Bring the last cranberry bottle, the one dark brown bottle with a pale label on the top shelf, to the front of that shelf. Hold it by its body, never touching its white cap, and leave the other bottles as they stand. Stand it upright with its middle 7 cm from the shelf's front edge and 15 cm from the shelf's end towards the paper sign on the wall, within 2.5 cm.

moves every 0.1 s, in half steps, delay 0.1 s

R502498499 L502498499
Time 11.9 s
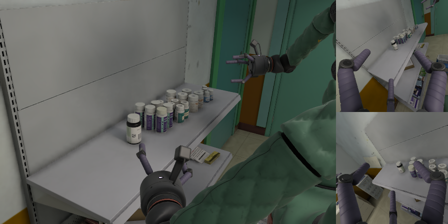C525 R564582543401507491490494599102e637519486 L495597389487507599599493513102e566532328

R497498497
R487502494501500497500
R466508489502500495500 L504496499
R442516483505500490500
R416526476507502485500
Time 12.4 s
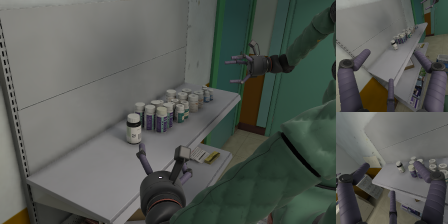C525 R561583543401508491490493599102e637519486 L495597389487507599599493513102e566532328

R398538467511502477500
R386546463515502471500
R383554460517502466500
R383558460518502463500
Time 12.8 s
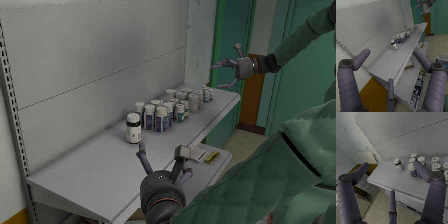C525 R543590538403522492490488599102e636519486 L495596389487507599599493513102e566532328

R385564459518504461500
R387566461520504461500
R390570462519504459500
R389570466521502460500
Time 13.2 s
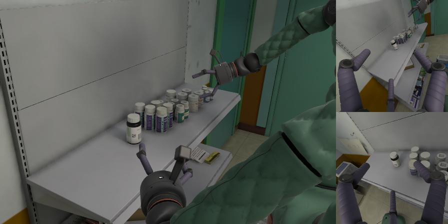C525 R524601531410543497488481597102e630521491 L495596389487507599599493513102e566531328

R391572470521502460500
R401566475519504465500
R421554482514504474500
R440540488510502481500
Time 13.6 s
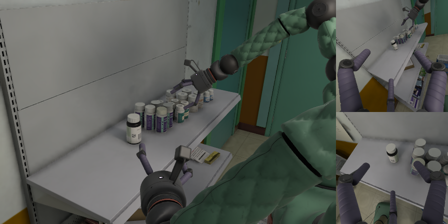C525 R506613527421562503484474595102e617523496 L495597389487507599599493513102e566531328

R452534492509502484500
R457532493507502485500
R460528496506502487500
R464524496505500490500
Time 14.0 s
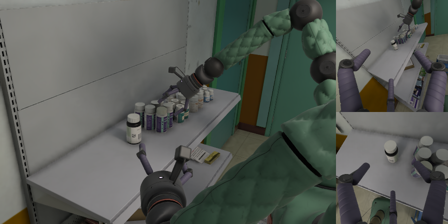C525 R497620525428569507482471594102e607525500 L495596389487507599599493513102e566531328

R470520498504500492500
R473520497504500492500
R474518499504502492500
R474520499504502492500
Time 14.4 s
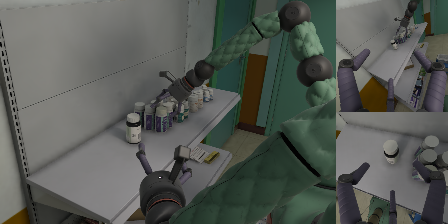C525 R492624525431572508480470593102e601528501 L495596389487507599599493513102e566531328

R468522501505502492500
R461530504505502492500
R459532504505502492500
R466528506
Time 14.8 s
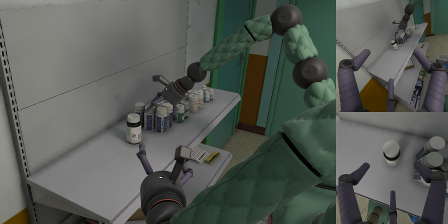C525 R486628525435575511479469593102e593531502 L495596389487507599599493513102e566531328

R478518504503500497500
hold
hold
hold
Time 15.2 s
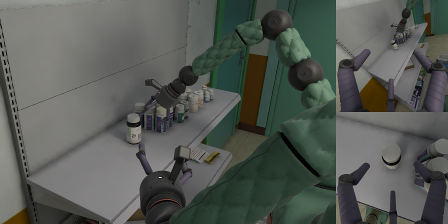C525 R482632526437577512479468592102e590534502 L495596389487507599599493513102e566531328

hold
hold
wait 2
R504494499
hold
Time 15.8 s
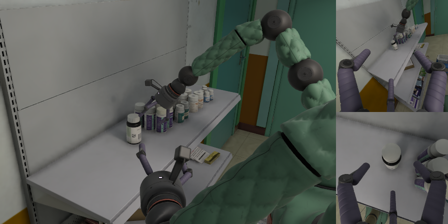C525 R482632525437576512479468592102e590534502 L495596389487507599599493513102e566531328

R504492500
hold
hold
R504498499
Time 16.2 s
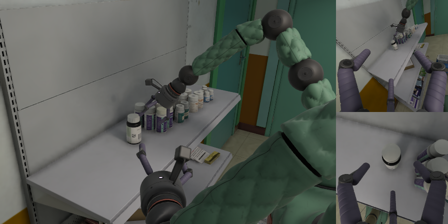C525 R482631526437576512479468592102e590533502 L495596389487507599599493513102e566531328

hold
hold
R498504501499500498500
R492514501
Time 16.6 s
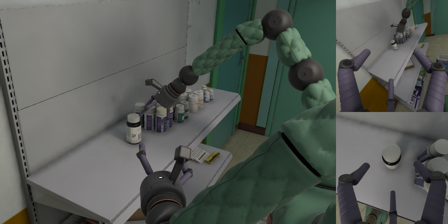C525 R482631525437577512479468592102e590533502 L495596389487507599599493513102e566531328

R480534503500500494500
R468554505498500490500
R456572508498500488500
R450580510498500488500
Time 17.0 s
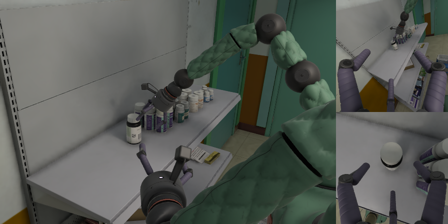C525 R477639526441580511477470592102e583539503 L495596389487507599599493513102e566531328

R455574510
R463558509
R474538505
R482524504
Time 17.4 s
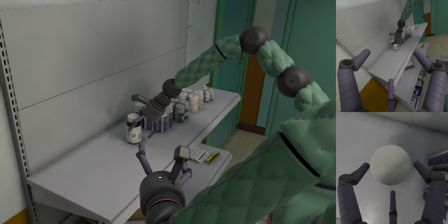C525 R470651528444582511476471593102e574549505 L495597389487507599599493513102e566531328

R490514502
R496506501
hold
R503496501500500500460
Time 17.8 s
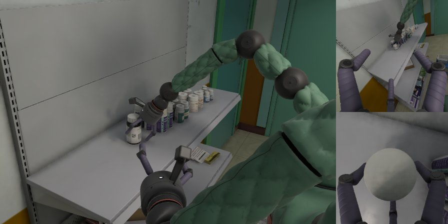C525 R468653528443582511476471593102e572551505 L495596389487507599599493513102e566531328

hold
R504496499
hold
hold
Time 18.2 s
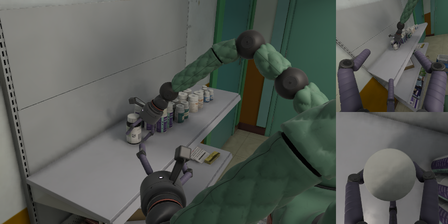C525 R468653528444582511476471593071e572551505 L495596389487507599599493513102e566531328

hold
hold
R502488499
R503478497
R502470495
